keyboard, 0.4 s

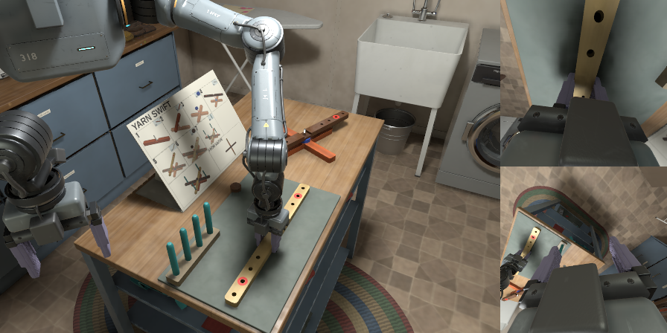R -294 459 381, 0 100 0, -94 0 -35, 94. L 25 765 665, 0 100 0, -88 -1 48, 33. Base. Camera 789, -2 61 79, 100 3 0

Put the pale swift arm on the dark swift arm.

L> d4 r40 w11 q2 x33
